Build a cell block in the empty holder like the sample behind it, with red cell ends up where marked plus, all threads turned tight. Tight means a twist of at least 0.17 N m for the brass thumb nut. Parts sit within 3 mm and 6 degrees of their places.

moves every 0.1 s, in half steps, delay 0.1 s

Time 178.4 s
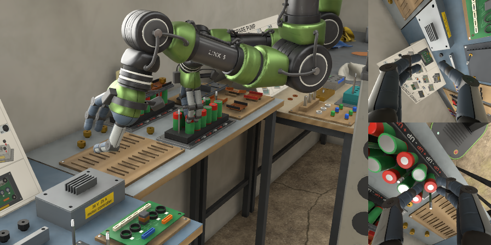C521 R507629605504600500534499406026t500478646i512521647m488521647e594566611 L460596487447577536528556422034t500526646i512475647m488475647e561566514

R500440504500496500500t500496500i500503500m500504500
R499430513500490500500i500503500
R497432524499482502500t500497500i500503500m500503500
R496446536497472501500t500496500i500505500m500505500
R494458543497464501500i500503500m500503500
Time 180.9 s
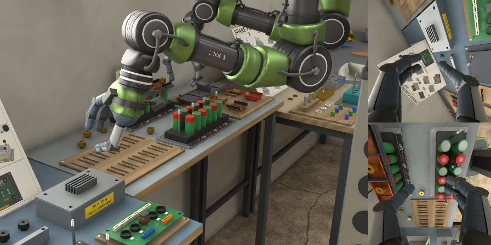C521 R502611635500600501587500451061t500460646i512539647m488538647e602566613 L461597489447577537527556422034t500526646i512475647m488475647e562566516

B494449488
B493443487
B493440486
B492442487
B493448488
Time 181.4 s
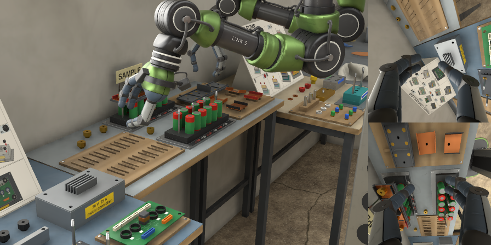C521 R523611666500600500585500447061t500460646i512539647m488538647e619566635 L474596522448577538523556420034t500526646i512475647m488475647e575566541

B495458490
B496469492
B498482496
hold
hold
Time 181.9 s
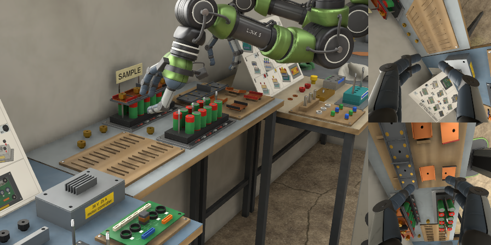C521 R535611683500600500583500445061t500460646i512539647m488538647e632566652 L483596540449577540521556420034t500526646i512475647m488475647e585566559

hold
hold
hold
hold
hold
